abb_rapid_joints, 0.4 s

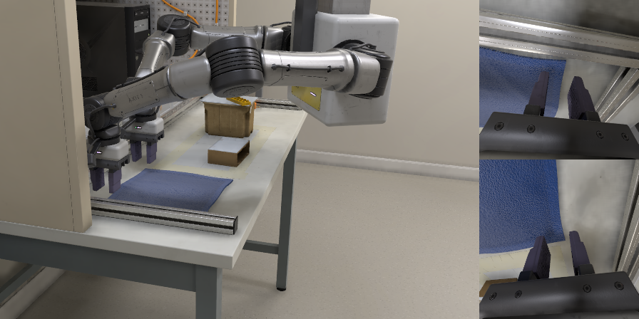R joints 96 10 -111 85 -82 71 -167, 536 11 47, 0 0 -100, 86 -51 0, 30. L joints 100 24 -123 72 109 -66 101, 638 186 47, 0 0 -100, 86 -51 0, 30. Torso joints 301. Base. Camera 650 1328 521, -26 -90 -34, -96 26 3
T_ROB_R: MoveAbsJ [95.6,10.3,-111.1,85.0,-82.4,70.7,-166.9], vmax, fine, tool0;
T_ROB_R: g_MoveTo 30.3;
T_ROB_L: MoveAbsJ [99.6,24.0,-122.6,71.7,108.6,-66.3,100.6], vmax, fine, tool0;
T_ROB_L: g_MoveTo 30.1;
Set_torso [301.0];
Set_base [0.0,0.0,0.0];

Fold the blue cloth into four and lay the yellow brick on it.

T_ROB_R: MoveAbsJ [92.8,9.1,-112.2,83.0,-84.3,68.9,-166.9], vmax, fine, tool0;
T_ROB_L: MoveAbsJ [96.6,23.4,-122.6,70.5,107.0,-64.3,100.8], vmax, fine, tool0;
